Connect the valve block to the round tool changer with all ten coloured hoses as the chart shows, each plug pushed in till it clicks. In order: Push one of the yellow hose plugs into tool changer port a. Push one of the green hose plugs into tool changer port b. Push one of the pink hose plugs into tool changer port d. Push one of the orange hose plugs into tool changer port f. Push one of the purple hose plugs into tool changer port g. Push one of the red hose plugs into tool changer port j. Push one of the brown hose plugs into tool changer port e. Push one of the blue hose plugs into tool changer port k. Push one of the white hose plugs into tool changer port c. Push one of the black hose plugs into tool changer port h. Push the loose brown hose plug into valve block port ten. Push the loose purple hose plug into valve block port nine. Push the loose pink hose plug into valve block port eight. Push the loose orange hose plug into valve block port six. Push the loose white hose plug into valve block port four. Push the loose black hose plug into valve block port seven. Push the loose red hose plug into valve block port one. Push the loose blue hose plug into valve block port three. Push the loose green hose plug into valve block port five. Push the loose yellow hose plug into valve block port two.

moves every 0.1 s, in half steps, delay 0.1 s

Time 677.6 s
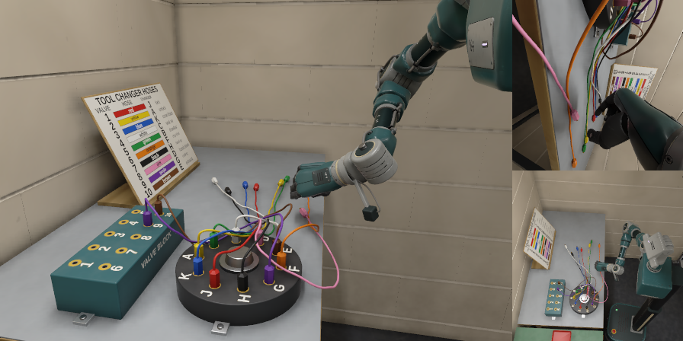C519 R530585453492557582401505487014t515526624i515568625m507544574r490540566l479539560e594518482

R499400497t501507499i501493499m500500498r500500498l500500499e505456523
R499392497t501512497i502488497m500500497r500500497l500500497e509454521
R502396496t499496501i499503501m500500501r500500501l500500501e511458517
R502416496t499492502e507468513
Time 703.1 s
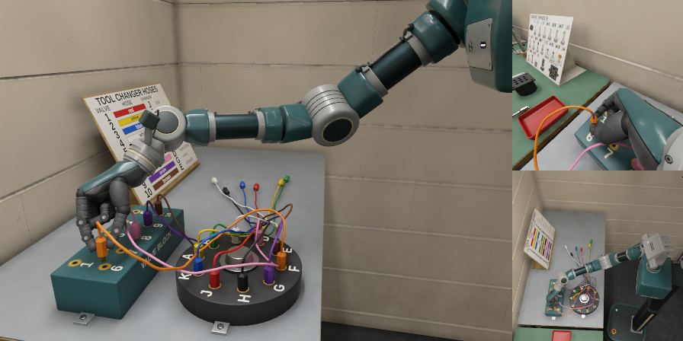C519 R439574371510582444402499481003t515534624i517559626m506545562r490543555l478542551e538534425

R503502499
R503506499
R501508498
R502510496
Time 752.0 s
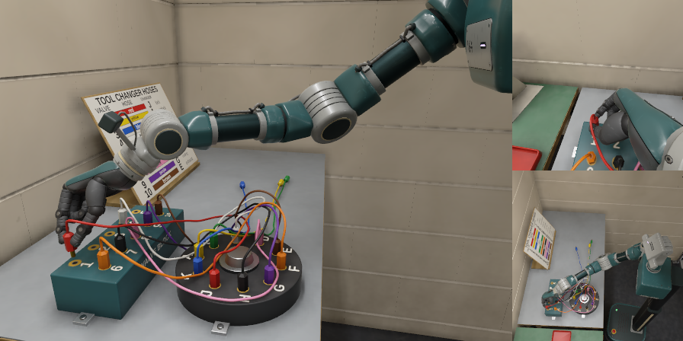C519 R425574373478581446407499536003t516534624i516559626m507545562r490543556l478542550e536533424

R504516500497500501500
R503510499
R503510499
R504510497
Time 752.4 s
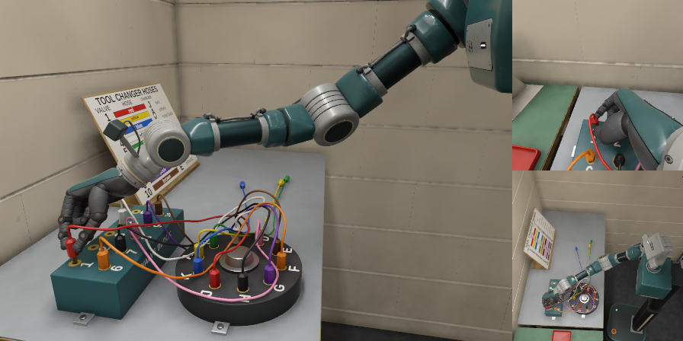C519 R426577374478580445407499536003t516534624i516559626m507545562r490543556l478542550e537533423

R502508496
hold
Rt501516495i503483494
Rt502519494i504481493
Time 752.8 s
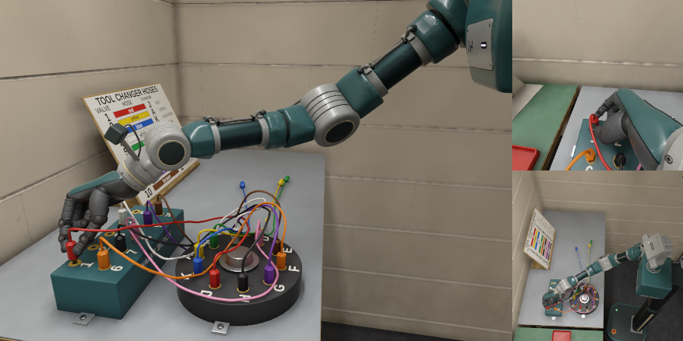C519 R426578374478580445407499536003t516534624i516559626m507545562r490543556l478542550e537534423

R503504499501500503500t503525490i505475489l501500501
R505510498504500509500t503531486i505470484
R507518499507500517500t503534484i505466482
R509526500509500521500i507467482
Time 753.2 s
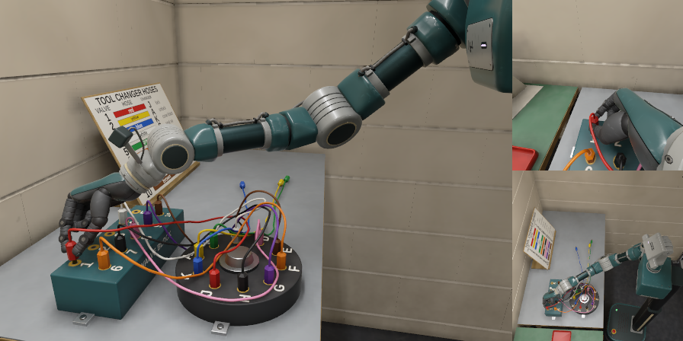C519 R426578374474580446407494535002t517535624i516558625m507545562r490543556l478542551e538535423

R510530503508500523500
R508532502506502515500
R508536502
R506540501
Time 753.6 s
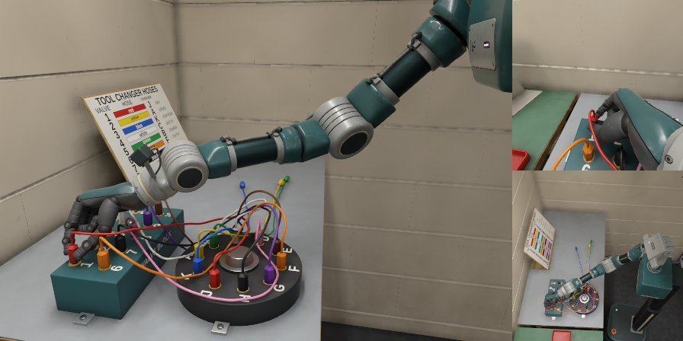C519 R426580374462577449409479535001t521536624i516558625m507545562r490544556l478542551e543540421

R504536500
R506534501
hold
R506532501
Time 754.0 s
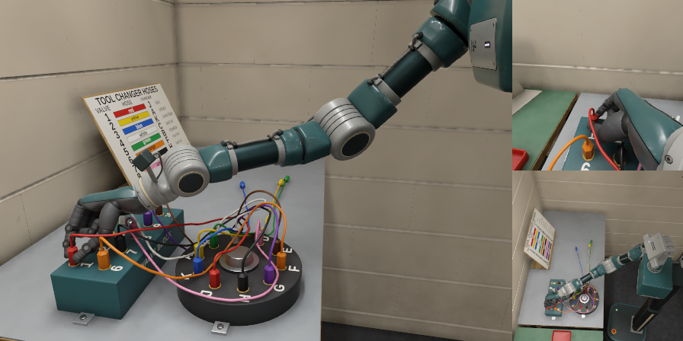C519 R426582374462577449409478535000t522537623i516559626m507545562r490544556l478542551e543540421

hold
R504528500t497524490i505473488
R504516500501500498500t499508497i502490497
R503502499500500500500t500499500i500501500
R501500498500500500500t500498500
R503496499t499500500
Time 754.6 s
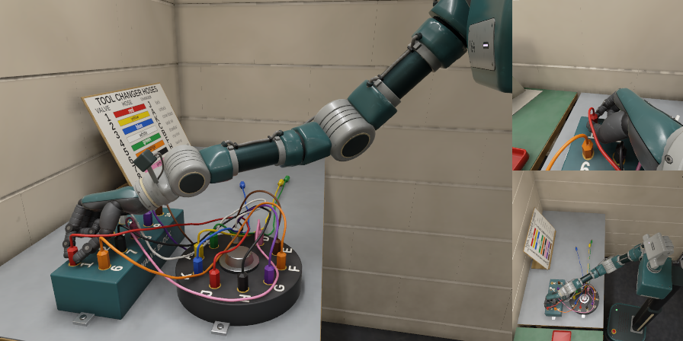C519 R426582374462577448409478535002t523536624i516561626m507545563r490544556l478542551e544541421

R510476507t499500500i499500500
R518454521t499497500i499503500e510498540
R529438539t496489500i499509499m500499505r500498503l500500503e517494561
R536434556504500497500t495490500m500499504r500499503l500499503
